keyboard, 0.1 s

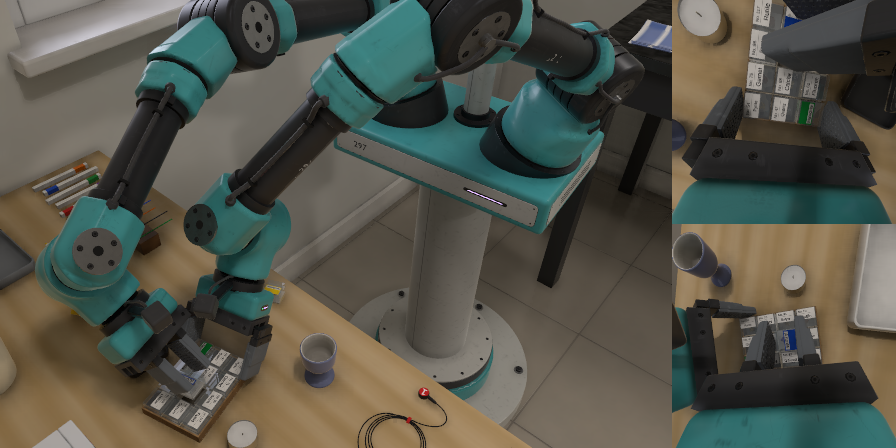R -193 642 456, 63 72 -29, -46 4 -89, 27. L -167 685 516, -27 81 -52, -89 0 46, 91. Camera 709, -1 65 76, 100 1 0

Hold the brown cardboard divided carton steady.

R> f2 x11 L> x3
